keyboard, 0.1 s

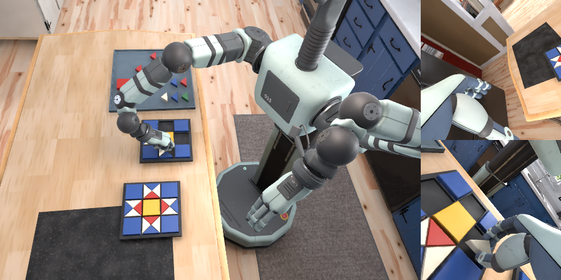R -102 970 619, 1 100 0, 100 -1 10, 18, tips 12 25 105, 20 56 105, 5 55 105, -9 35 47. L 173 610 251, 1 100 0, 82 -1 57, 81, tips 13 10 103, 18 -89 104, 3 -89 105, -11 -90 102. Base. Camera 1021, 7 82 56, 100 -8 0

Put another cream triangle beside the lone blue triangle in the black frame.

R> a1 f2 s1 x15
